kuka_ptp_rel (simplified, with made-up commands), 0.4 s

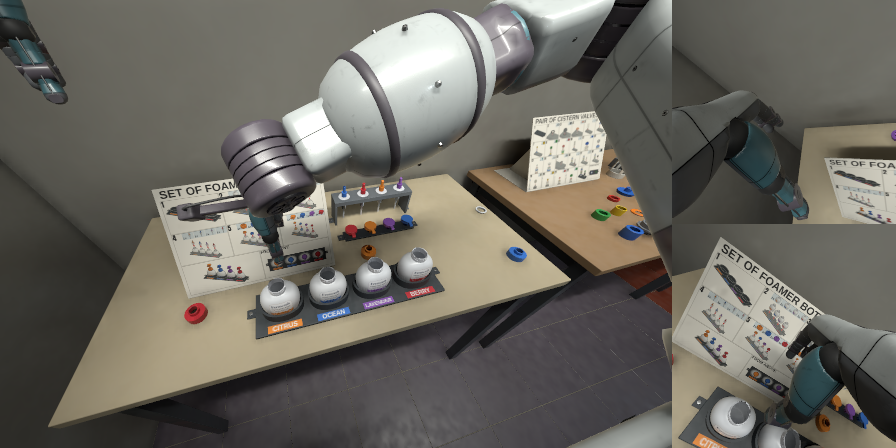R joints 141 31 -110 133 62 -77 105, 568 25 227, 1 1 -100, 100 6 1, 59, tips 21 5 153, 21 115 155, 8 54 93. L joints -4 131 52 107 91 -83 79, 700 300 502, -1 0 -100, -85 -52 1, 119, tips 21 14 152, 30 -130 154, 6 -130 154. Torso joints 440. Base. Head -14 44. Camera 215 -20 579, 70 -18 -69, -25 -97 0

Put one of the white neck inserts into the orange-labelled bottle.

R: PTP_REL {A1 2.22, A2 6.51, A3 1.12, A4 -7.97, A5 6.20, A6 9.42, A7 -22.42}
R: GRIP(36.2)
R: SET_thumb({thumb_x 2.5, thumb_y 13.2, thumb_z -16.5})
R: SET_index({index_x 1.4, index_y -13.4, index_z -10.1})
L: PTP_REL {A1 -0.06, A2 0.05, A3 0.00, A4 -0.06, A5 0.00, A6 0.03, A7 -0.01}
